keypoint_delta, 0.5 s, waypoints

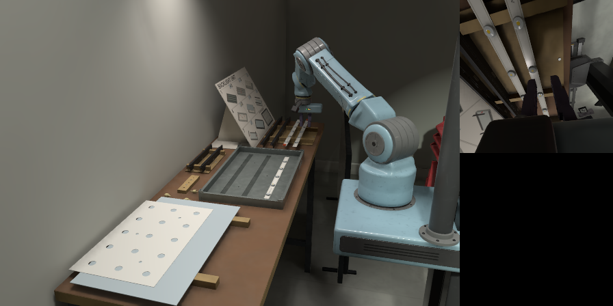R 294 518 1708, 1 100 0, 95 -1 -30, 21. Base. Camera 583, -1 35 94, 100 3 0

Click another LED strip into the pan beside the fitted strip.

R490528510500499501500499501 B500500500
